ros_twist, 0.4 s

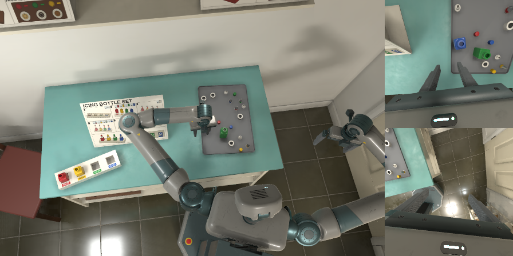R 481 -319 320, 0 0 -100, 0 -100 0, 128. L 447 287 134, -1 1 -100, 45 -89 -1, 55. Base. Camera -121 212 1659, 36 8 -93, 27 -96 2

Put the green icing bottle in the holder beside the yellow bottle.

right_twist: {linear: {x: 0.000, y: -0.002, z: -0.001}, angular: {x: 0.00, y: 0.00, z: 0.00}}
right_gripper: {position: 0.128}
left_twist: {linear: {x: 0.124, y: -0.201, z: -0.012}, angular: {x: 0.00, y: 0.00, z: -0.47}}
left_gripper: {position: 0.055}
cmd_vel: {linear: {x: 0.000, y: 0.000}, angular: {z: 0.000}}
